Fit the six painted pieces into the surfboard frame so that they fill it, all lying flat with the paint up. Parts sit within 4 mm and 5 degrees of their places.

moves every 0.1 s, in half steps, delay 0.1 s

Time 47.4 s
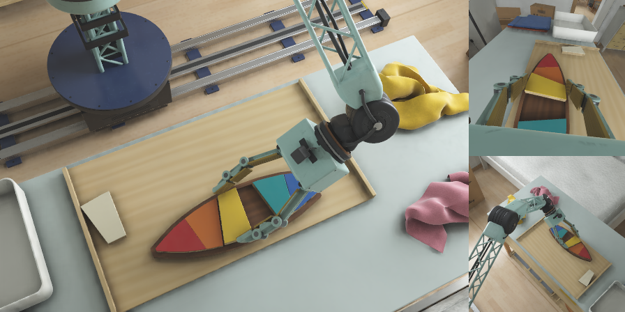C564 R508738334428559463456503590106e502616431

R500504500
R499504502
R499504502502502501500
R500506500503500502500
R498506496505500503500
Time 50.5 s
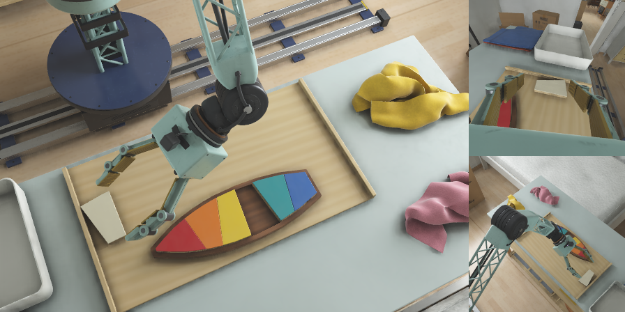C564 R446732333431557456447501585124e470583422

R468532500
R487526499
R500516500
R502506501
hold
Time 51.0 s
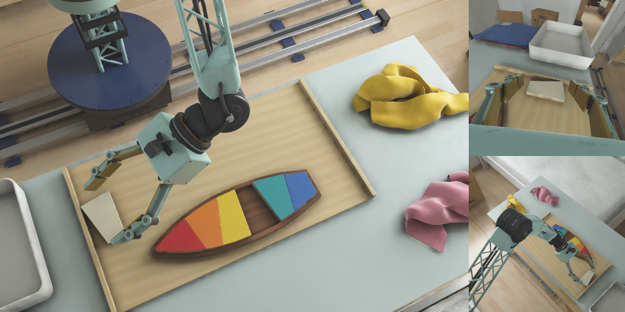C564 R441737333430557457447500585124e469586419

hold
hold
R497508498
R492516498
R492520498
R495520497
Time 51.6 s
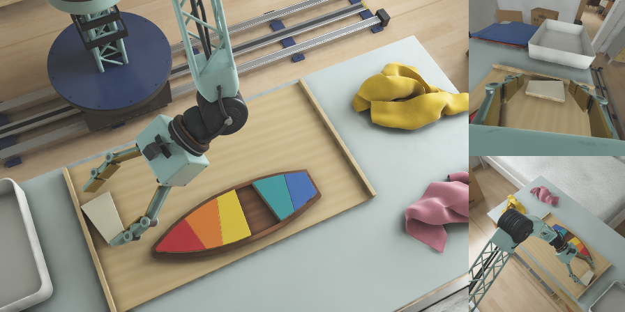C564 R440740333430557457447500585124e469587418

R498516499
R498510499
R500504500
hold
hold
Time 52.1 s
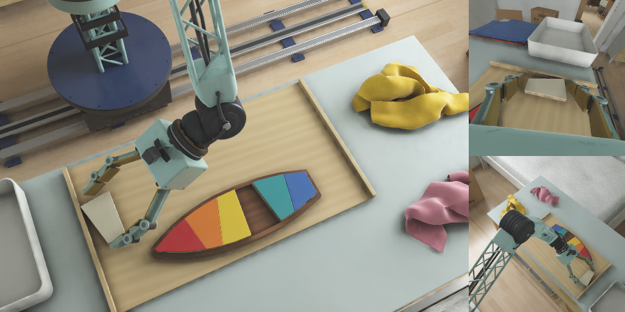C564 R440743333430557457447500585124e469590417

R500498500500500500471
hold
hold
hold
hold
hold
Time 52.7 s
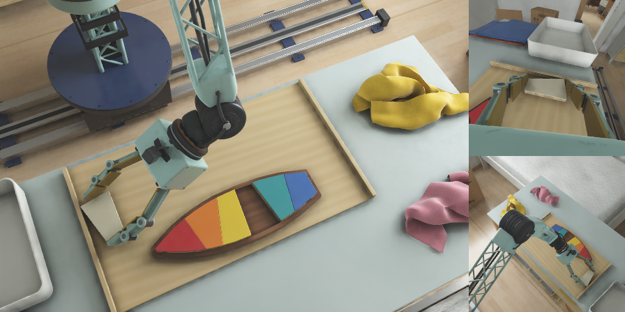C564 R440742333430557457447500585107e469590417

hold
hold
R500486500
R500468500499502497500
R503440502496506491500
R509424501493514480500
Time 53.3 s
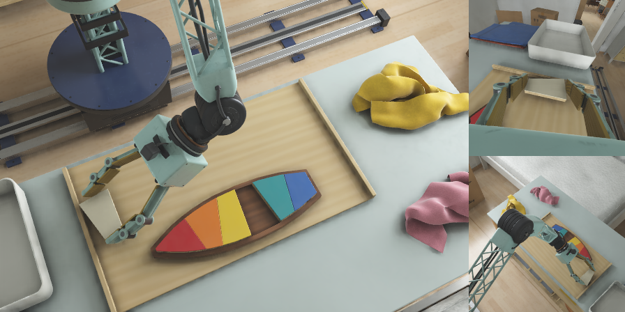C564 R440738333431558457448502585107e468587418

R524426503489528463500
R540442503485542447500
R552464503484552440500
R556482503487556439500
R559494502491556441500
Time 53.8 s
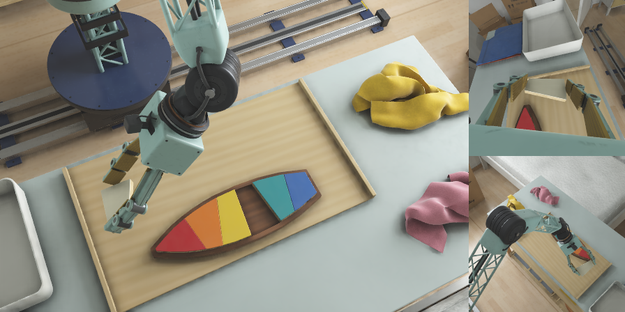C564 R450722334446578468487530595107e459567426

R558496504493558445500
R556496503497562445500
R556500503501564447500
R557500501504566449500
R559500502508568451500
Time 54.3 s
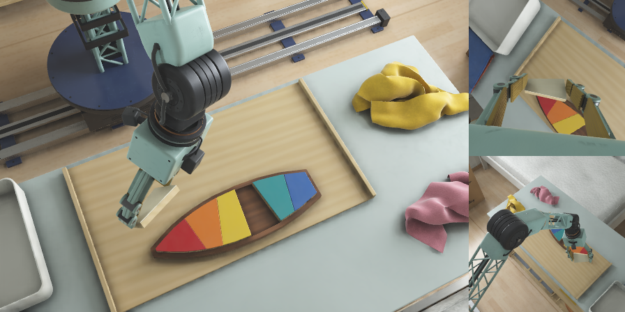C564 R467721335477597489561523576107e448562425

R556500503513568454500
R558500504517568455500
R556502503523570458500
R556504503526570460500
R556504503531568463500
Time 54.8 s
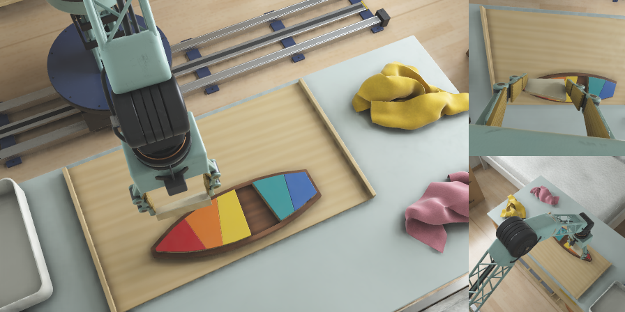C564 R481721336508600506596491527107e441564419

R558502504535568465500
R559504502538566467500
R558504504543564470500
R556506503548562470500
R558506504551560472500
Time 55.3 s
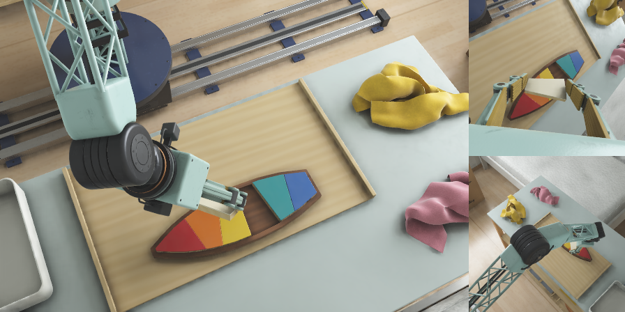C564 R499722337544586524583471452107e433578407

R558506504555556474500
R555510505555552477500
R556520503553544478500
R555530505546536481500
R542544504533524487500
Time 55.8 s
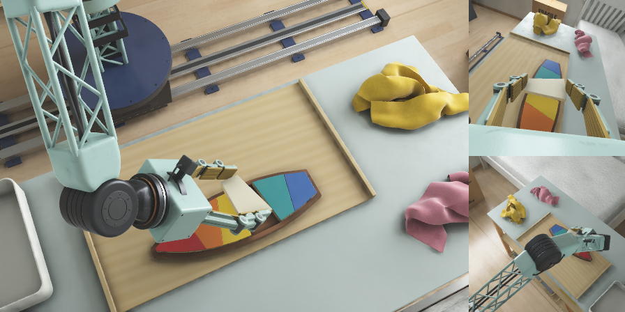C564 R514726338569563535549494413107e431597397

R524548503519514491500
R512542500
R504534500502504497500
R500518500
hold
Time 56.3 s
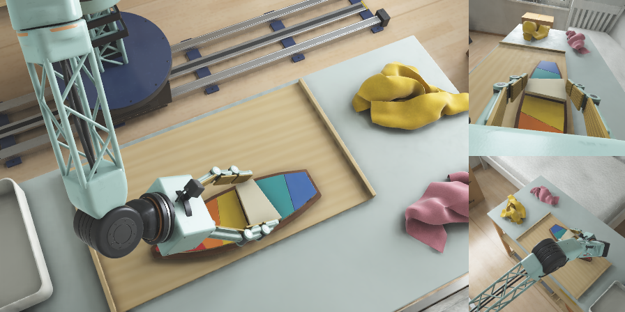C564 R518735339575556535543500410107e432608393

hold
hold
hold
R500502500
R500504500499500502500
R500506500
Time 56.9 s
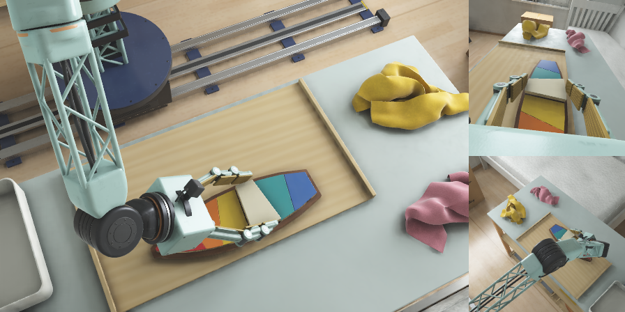C564 R518736339574557535543500410107e432607393

R500508500497500501500
R500512500496500500500
R502512501
R500508500498500499500
R500506500
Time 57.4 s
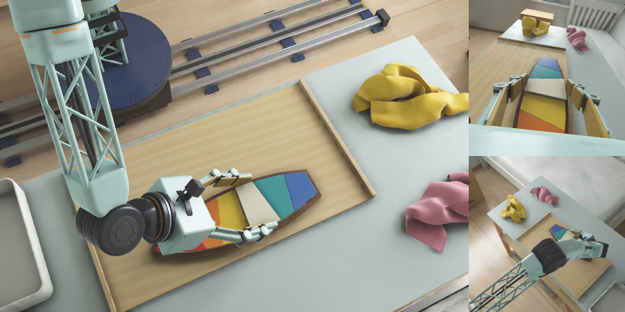C564 R518738339574558534543498410107e432608393

hold
R499502502
R500504500503500502500
R501506498505500503500
R501506498
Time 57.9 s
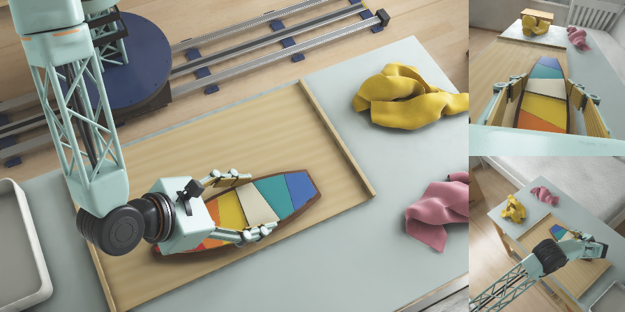C564 R518739339574558534543499410107e433610392

R500502500
R500502500
hold
R500502500
hold
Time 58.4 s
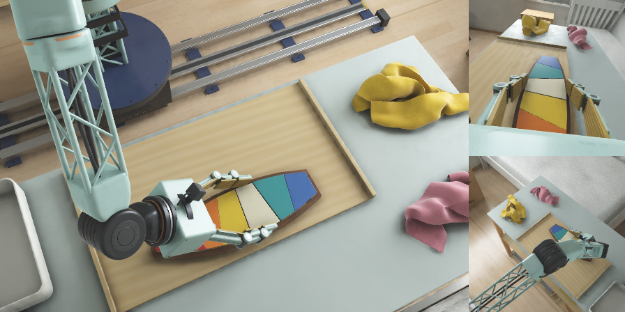C564 R518740339574558535543500410107e432610392

hold
R500502500500500500514
R500502500500500500511
hold
hold
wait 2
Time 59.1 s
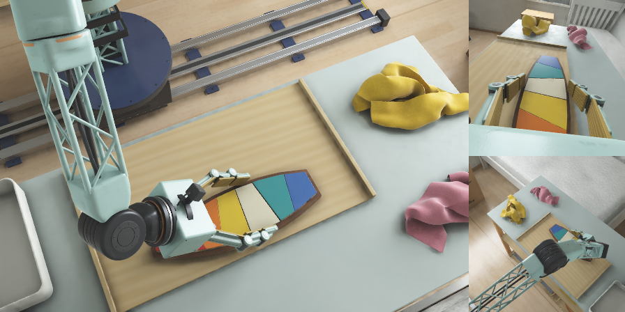C564 R518740339574558535543500410118e432611392

R500486500
R497470501500500500532
R487444499
R474428494
R451418489
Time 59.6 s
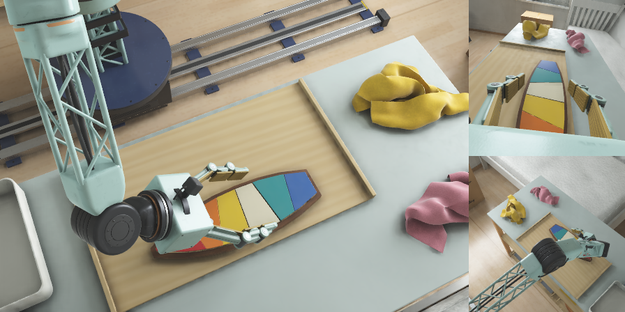C564 R516732339574558535543499410127e431605394

R432420486
R429428486
R436442486
R447454487
R456462488
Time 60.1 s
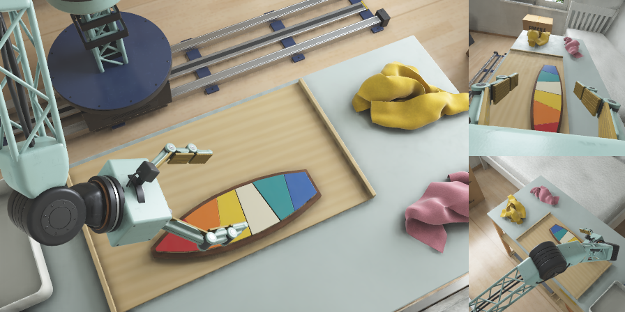C564 R499712335574558534542499409150e420590397

R469472493
R479482497
R489492498
R496498500
R500500500
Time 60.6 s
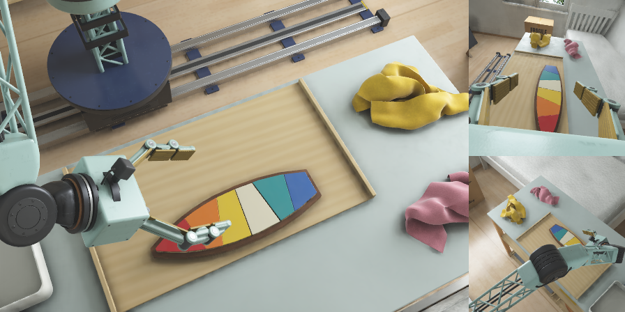C564 R492707334574558535543500410150e415587398

hold
hold
hold
hold
hold
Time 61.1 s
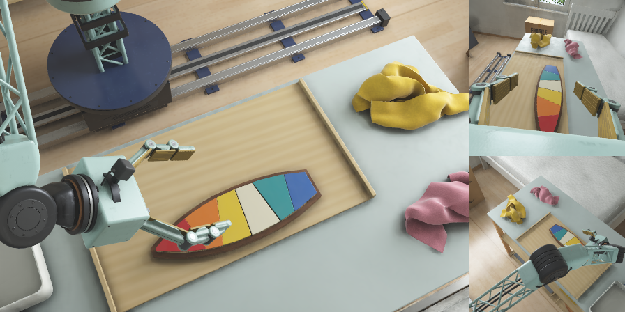C564 R492707334574558535543500410150e415587398

hold
hold
hold
hold
hold
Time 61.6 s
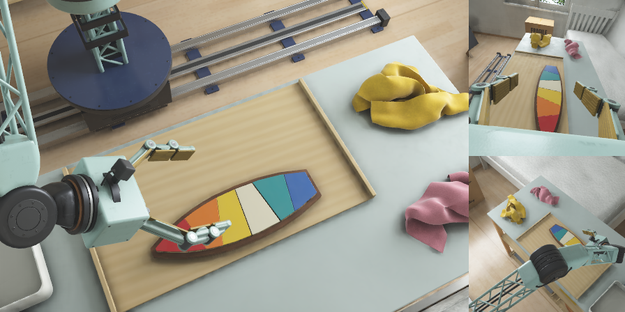C564 R492707334574558535543500410150e415587398

done
